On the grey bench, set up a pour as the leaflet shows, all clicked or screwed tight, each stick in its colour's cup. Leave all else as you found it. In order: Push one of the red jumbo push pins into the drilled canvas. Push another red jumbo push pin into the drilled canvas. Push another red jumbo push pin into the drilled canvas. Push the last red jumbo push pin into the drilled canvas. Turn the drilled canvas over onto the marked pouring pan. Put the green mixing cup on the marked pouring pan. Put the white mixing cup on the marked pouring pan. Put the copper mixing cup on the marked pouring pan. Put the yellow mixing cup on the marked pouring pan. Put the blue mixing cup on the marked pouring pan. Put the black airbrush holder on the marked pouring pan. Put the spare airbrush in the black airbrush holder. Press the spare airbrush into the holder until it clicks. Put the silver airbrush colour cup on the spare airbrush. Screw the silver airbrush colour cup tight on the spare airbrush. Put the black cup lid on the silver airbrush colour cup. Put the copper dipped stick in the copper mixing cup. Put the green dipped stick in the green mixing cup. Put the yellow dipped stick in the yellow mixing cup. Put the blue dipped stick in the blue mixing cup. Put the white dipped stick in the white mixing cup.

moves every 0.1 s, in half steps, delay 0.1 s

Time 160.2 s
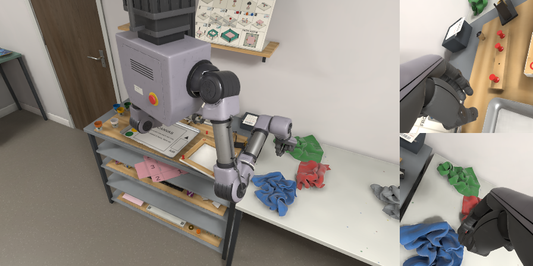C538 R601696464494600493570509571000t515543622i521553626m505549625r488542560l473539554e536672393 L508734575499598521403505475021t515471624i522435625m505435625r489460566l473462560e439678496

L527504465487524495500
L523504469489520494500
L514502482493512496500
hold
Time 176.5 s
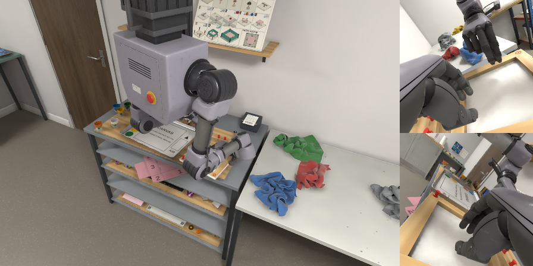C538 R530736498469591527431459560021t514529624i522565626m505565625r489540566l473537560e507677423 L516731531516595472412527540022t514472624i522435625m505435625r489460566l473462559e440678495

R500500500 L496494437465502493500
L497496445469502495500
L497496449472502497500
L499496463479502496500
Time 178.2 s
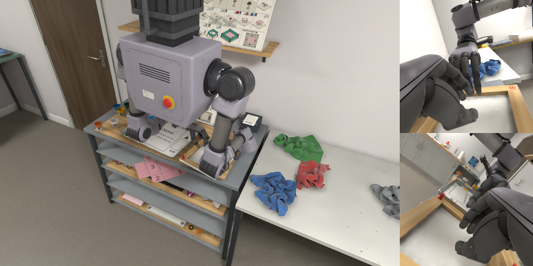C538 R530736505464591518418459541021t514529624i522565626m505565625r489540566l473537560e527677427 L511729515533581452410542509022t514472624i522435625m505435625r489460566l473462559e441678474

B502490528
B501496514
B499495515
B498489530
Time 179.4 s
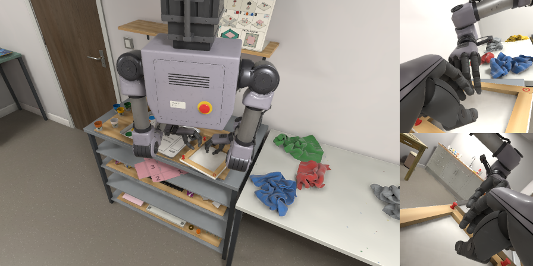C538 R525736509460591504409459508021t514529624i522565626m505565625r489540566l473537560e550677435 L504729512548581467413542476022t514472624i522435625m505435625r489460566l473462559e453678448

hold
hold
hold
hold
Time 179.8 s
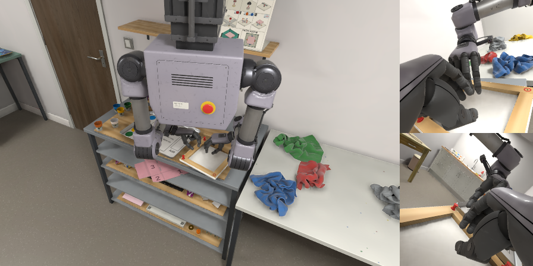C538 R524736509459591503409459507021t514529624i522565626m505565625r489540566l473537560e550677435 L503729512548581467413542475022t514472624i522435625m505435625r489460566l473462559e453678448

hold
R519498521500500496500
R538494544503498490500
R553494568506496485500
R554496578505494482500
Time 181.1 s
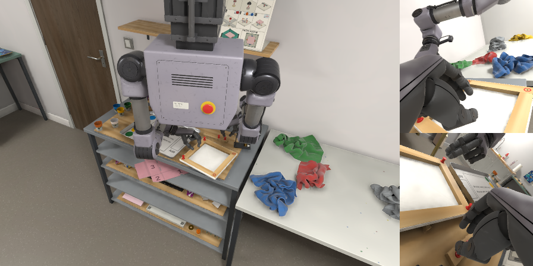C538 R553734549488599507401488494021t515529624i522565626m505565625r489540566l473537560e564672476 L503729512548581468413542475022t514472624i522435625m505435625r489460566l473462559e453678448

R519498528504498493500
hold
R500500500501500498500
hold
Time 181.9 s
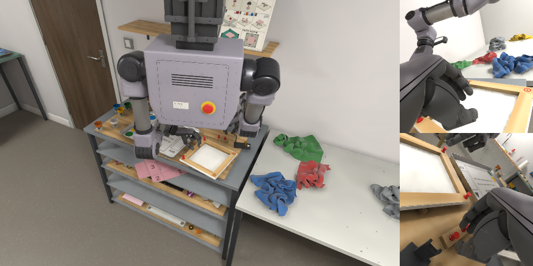C538 R554737553491599509401492493021t515529624i522565626m505565625r489540566l473537560e564671480 L504729512548581467413542475022t514472624i522435625m505435625r489459566l473462559e453678448

R478550504
R490542502
R496532500
R499518502
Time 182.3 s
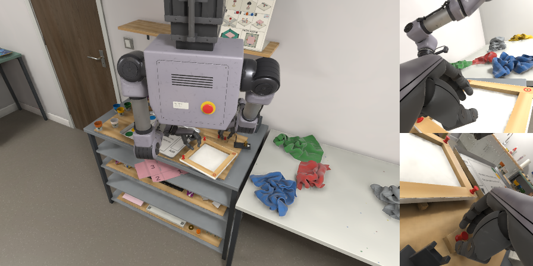C538 R550747554491599508401492493021t515529624i522565626m505565625r489540566l473537560e562668484 L503729512548581468413542475022t514472624i522435625m505435625r489459566l473462559e453678448

hold
hold
hold
Rt500502500i500495499m500497500
Rt500503500i499494499m500495500
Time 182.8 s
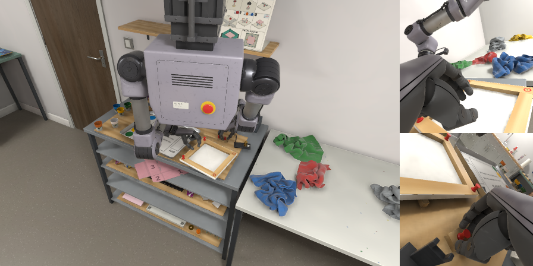C538 R550748555492599509401492493020t515530624i522565626m505565625r489540566l473537560e562668485 L503730512548581467413542475022t514472624i522435625m505435625r489460566l473462559e453678448

Rt500503501i499494500
Ri500496500m500495500
Rt499504500i500496500m500495500
Rt499505500i499495500m500495500
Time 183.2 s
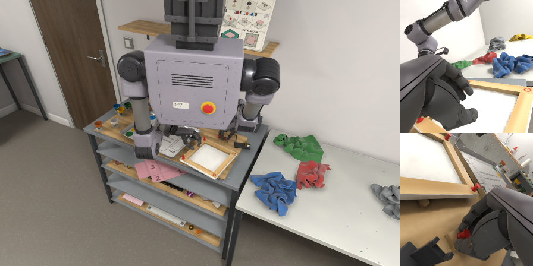C538 R550748555492599509401492493011t516532625i521557625m505558625r489540566l473537560e562668485 L504729512548581468413542475022t514472624i522435625m505435625r489460566l473462559e453678448

Rt499506500i500495500m500495500
Rt499507500i500499500m500495500
Rt499508499i500501499m500496500
Rt499510499m500499500
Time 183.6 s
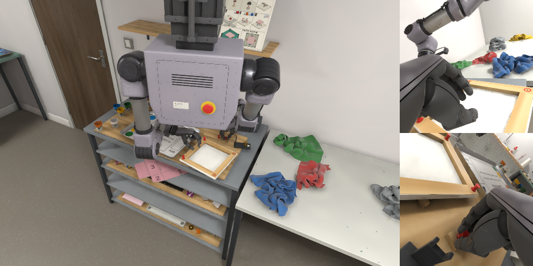C538 R550747555492599509401493493006t516533626i521556626m505553626r489540566l473537560e562668485 L504729512548581468413542475022t514472624i522435625m505435625r489459566l473462559e453678448

R495506497499500502500t500509497i500496499m500498498l500500499
Rt500511496i499493498m500496497r500500498l500500498
Rt502513495i499490497m500492496r500500497l500500497
hold
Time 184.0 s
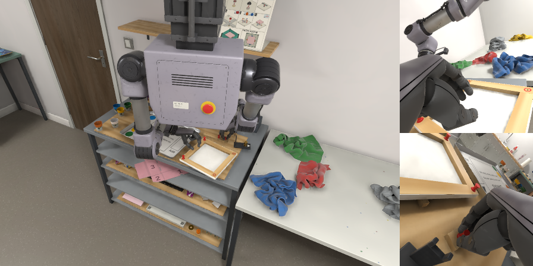C538 R550748555492599509401492493002t514537625i521555625m505553625r489540564l473537558e562668485 L504729512548581468413542475022t514472624i522435625m505435625r489460566l473462559e453678448

Rr500500497l500500497
R499494497i499493498m500494497r500500497
R499476497l500500498
R503458490500502500500r500500497l500500498
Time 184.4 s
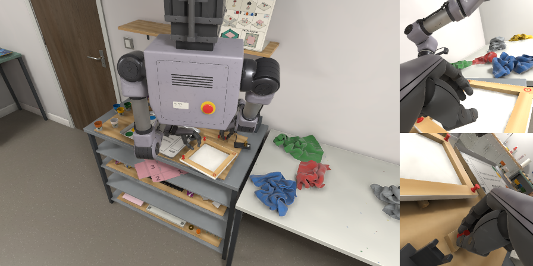C538 R550746554491599508401492493002t515537625i521555626m505552625r489540561l473537555e562668484 L503729512548581467413542475022t514472624i522435625m505435625r489459566l473462559e453678448

R507450477500506500500
R517458450500510500500r500501497l500501498
R526470423500514500500
R534482407499518502500
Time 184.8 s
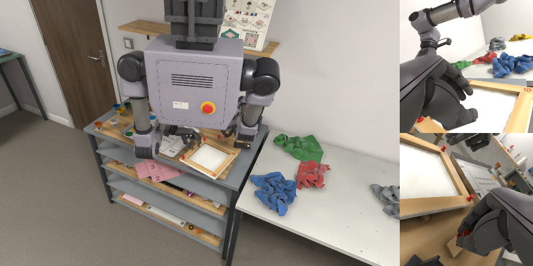C538 R552738548492599510400492498002t515537625i521554626m505552625r488540558l473538553e561673475 L503729512548581467413542475022t514472624i522435625m505435625r489460566l473462559e453678448

R535486401497518501500i499492497r500501499l500501498
R535488406498518499500
R533488411500518500500
R528492420499516502500t503513496r500501499l500501499
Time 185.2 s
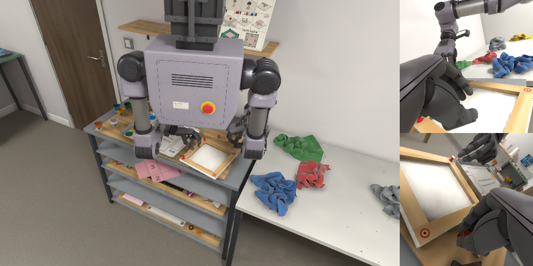C538 R559735529494599510401493511002t515537625i521554626m505552625r488542557l473539551e566678451 L503729512548581467413542475022t514472624i522435625m505435625r489460566l473462559e453678448

R525494434499512502500
R517496455500508500500
R507496479500504500500
hold
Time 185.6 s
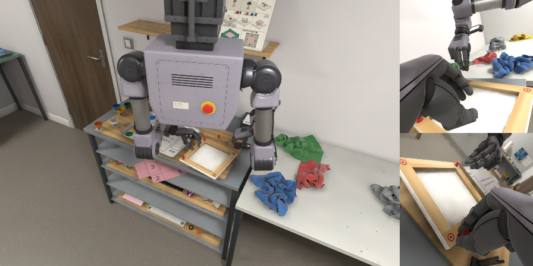C538 R564733517494599511402492519002t516537625i521554626m505552625r488542556l472540550e573677434 L503729512548581467413542475022t514472624i522435625m505435625r489460566l473462559e453678448

hold
hold
L503522499t501497500i500503500m500503500
L504546497t501495500i500504500m500505500
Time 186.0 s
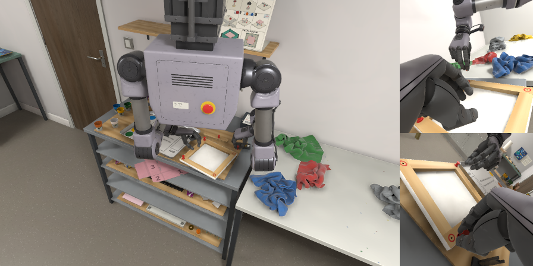C538 R564733517494599510402492519002t516537625i521554626m505552625r488542556l472540550e573677433 L503730512548581468413542475022t514472624i522435625m505435625r489459566l473462559e453678448

L505558498500502500500i500504500m500505500
Rt500512496i499491497m500496498 L503556499t500496500i500504500m500505500
L503548499t500496500i500504500m500505500
L501542498t500496500i500504500m500505500
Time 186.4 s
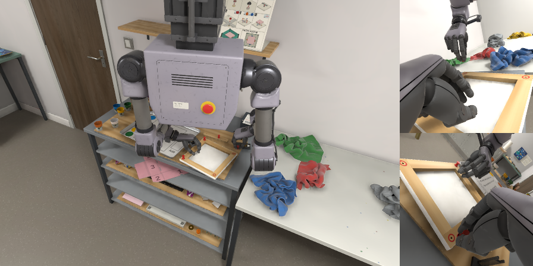C538 R564733517494599510402492519002t516537625i521554626m505552625r488542556l472540550e573677433 L504741511548581467413542475011t515467624i522440625m505441625r489460566l473462559e454678452

L501534498t500496500i500505500m500505500
L499524502t500496500i500505500m500505500
L499512502t500496500i500505500m500505500
L500506500t499497500i500505500
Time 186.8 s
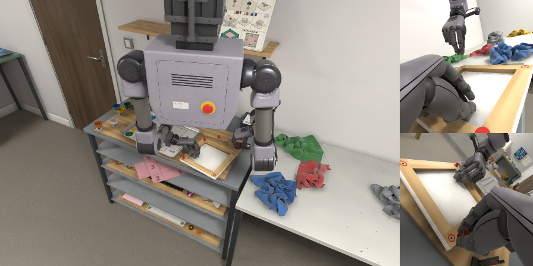C538 R564733517494599510402492519002t516537625i521554626m505552625r488542556l472540550e573677433 L504747511548581467413542476000t516459624i521446625m505448626r489460566l473462559e454678456

Lt499497501
Lt500496499i500503499m500504499
Lt501488496i499508497m500507497r500500498l500500498
L499508497t501483493i499511496m500510495r500500497
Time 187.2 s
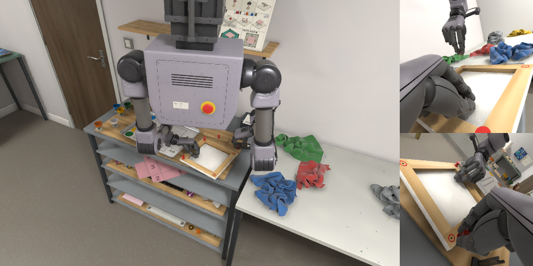C538 R564733517494599510402492519002t516537625i521554626m505552625r488542556l472540550e573677433 L505747512548581467413542476000t516458625i521447626m505449626r489460566l473462559e454678456

L499510497499500502500t502480491i499513495m500511494l500500497
Lr500500497
L496512498m500510495r500500497l500500498
Ll500500498
Lr500500497l500500498
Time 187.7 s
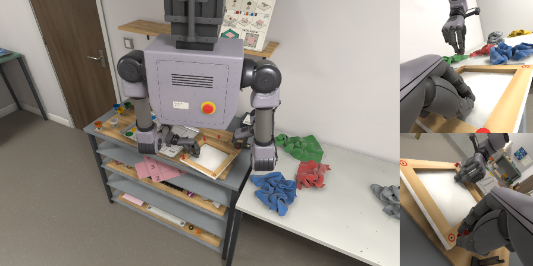C538 R564733517494599510402492519002t516537625i521554626m505552625r488542556l472540550e573677433 L505747512549581467413543476000t515455623i521448626m505450624r489459561l473462556e454678456

R500500500 Ll500500498
Lt502490496i499509497m500506498r500499497l500499498
Lt500499499i500503499m500502500r500499497l500499498
Lt500500499m500501500r500499498
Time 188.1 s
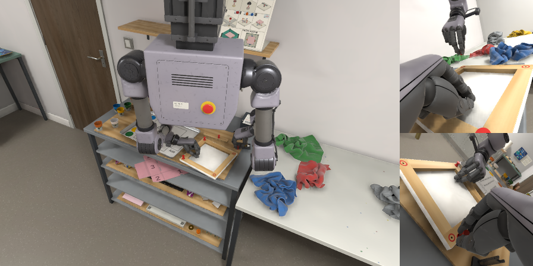C538 R564733517494599510402492519002t516537625i521554626m505552625r488542556l472540550e573677433 L505747512549581467413543476000t515455623i521447626m505450624r488459558l473462554e454678456

R498502499 Li500503499r500499501l500499500
R492514503 L496512498t500498499r500500502
R483526507 Lt501495498i500504498m500504499r500500503l500500502
R479532510 Lt502487495i499509496m500507497
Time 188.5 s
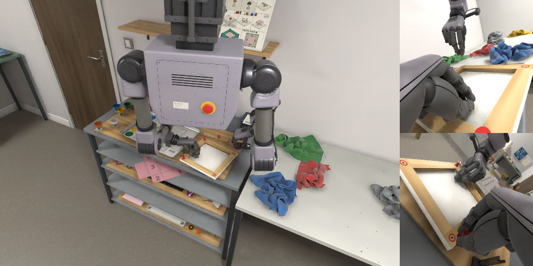C538 R563734517494599510402492519002t516537625i521554626m505552625r488542556l472540550e573677434 L505747511549581467413542476000t515457623i521448626m505449624r488458558l472461553e454678456

R483530507 Lt503481492i499512495m500511496r500499500l500500499
R489524503 Lr500499498
R494518503 Lt503482493
R497510501 Lr500500498l500499499
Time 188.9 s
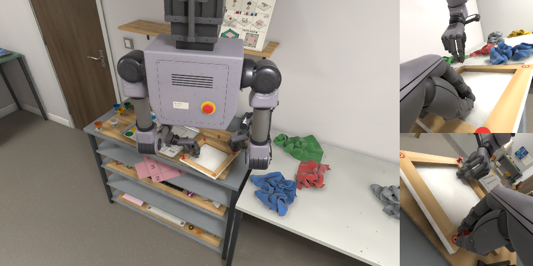C538 R560740518494599510402492519002t516537625i521554626m505552625r488542556l472540550e568678436 L505747512549581467413543476000t514455623i521448626m505450624r488457558l472461553e454678456

Lm500510495l500499499
Lr500500499l500499499
Lt502487494i499510496m500508496r500499498l500499498
Rt501514496i499489496 Lt501496498i500506498m500504499r500499498
R498504499t502519493i499487494m500493496 Lt500501500i500503499m500501501
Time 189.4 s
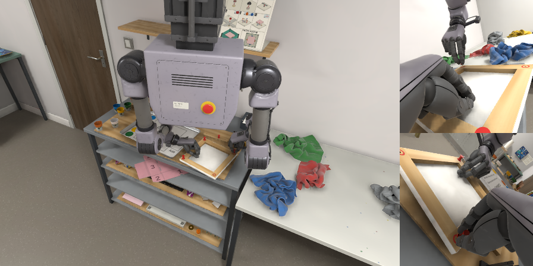C538 R560742518494599510402492519002t516537625i521554626m505552625r488542556l472540550e568678437 L505747512549581467413543476000t514455623i521447626m505449624r488457555l472459550e454679456

R500510500t502520493i499486494 Li500502499r500501502l500501502
R500512500m500492496 Lt500500499r500502504l500502503
R500514500t502521492 Lm500502500l500502504
Lr500501503
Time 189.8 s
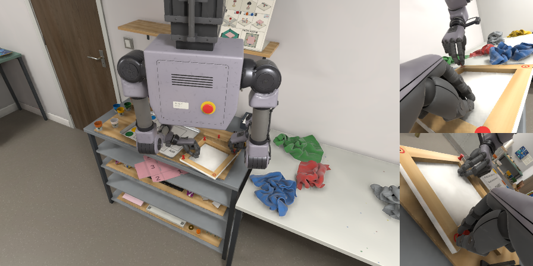C538 R560743519494599511402492519001t515537625i521553625m505552625r488542556l472540550e568678437 L505747512549581467413542476000t514457623i521447626m505449624r488458558l473461553e454678456

hold
Ll500500501
Lr500500501
hold
Lm500503500
Rt504523491i499484493m500490495
R499512497t505529487i498481491m500487493
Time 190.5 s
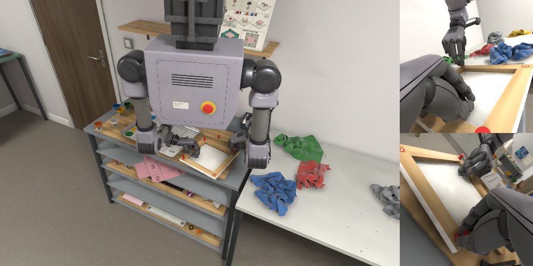C538 R560743519494599511402492519000t515537625i521553625m505552625r488542556l472540550e568678437 L505747512549581467413543476000t514457623i521447626m505449624r488459560l473461555e454678456

R499518497t505530487 Li500503499
R498522495t504530486
R498522495t504532485i499484493m500486492
R497520496499500502500 Lt501498500
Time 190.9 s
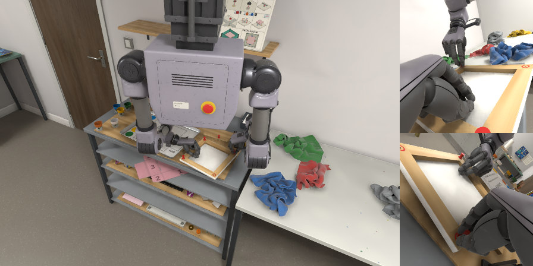C538 R560744519494599511402492519000t515538625i521553625m505551625r488542556l472540550e568678437 L505747512549581467413542476000t514458623i521448625m505449624r488459560l473461555e454678456

R497520496
R497522496
R497524496 L496512495
hold
L496514495
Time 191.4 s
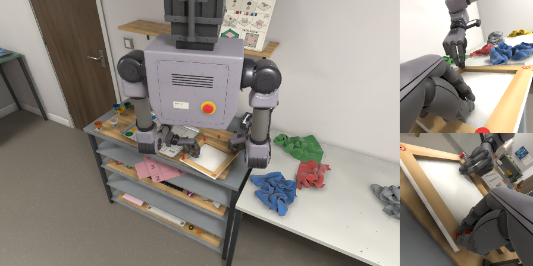C538 R560745519494599511402492519000t515539624i521554626m505552625r488542556l472540550e568678438 L505747512549581467413543476000t515458623i521448625m505450624r488459560l473461555e454678456

Lt501494499i500504499m500503500
L496512495t502486495i499508497m500507498
Lt502480492i499512495m500510496r500500498l500500499
R496518495 Lt503481492r500499497l500499498
R496512495 Lt503482492
R497506496 Li499512495r500499498l500499498
R497500496 Lr500499498l500499498
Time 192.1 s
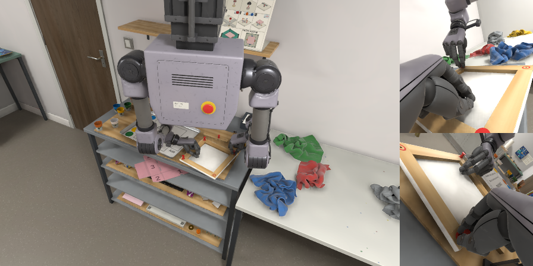C538 R560745519494599511402492519000t515539624i521554626m505552625r488542556l472540550e568678438 L505747512549581467413543476000t514455623i521448626m505450624r488458557l472460553e454679456

R497494496
R497490496 Lt502487494i499510496m500508497r500499498l500499498
R496490498 Lt501496498i500505498m500504499r500499498l500499498
Lt500501499i500502499m500501500r500500499l500500499
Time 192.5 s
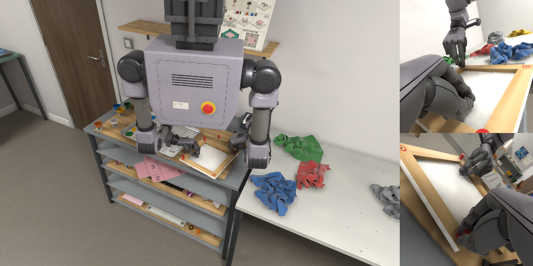C538 R560744519494599510402492519000t515539624i521555626m505552626r488542556l472540550e568678437 L505747512549581467413543476000t514455623i521448626m505450624r488457556l472459551e454679456

Lr500501502l500501502
Lm500501501r500502504l500502503
L497514496t500499500r500502504l500502504
Lr500501503
